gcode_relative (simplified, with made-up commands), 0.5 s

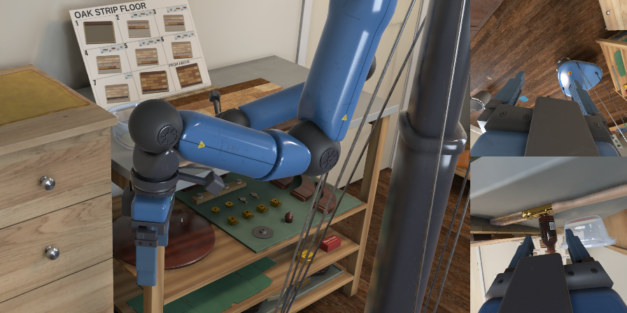R 410 -316 850, 50 -69 -53, 81 59 0, 66. L 381 457 1009, 0 0 -100, 0 -100 0, 94. Base. Camera 232 1308 1626, 4 -89 -45, -99 -7 7

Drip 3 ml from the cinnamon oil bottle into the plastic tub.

T1 G91 G1 X14.3 Y-19.6 Z-24.7 A0.0 B0.0 C0.0 S55.5
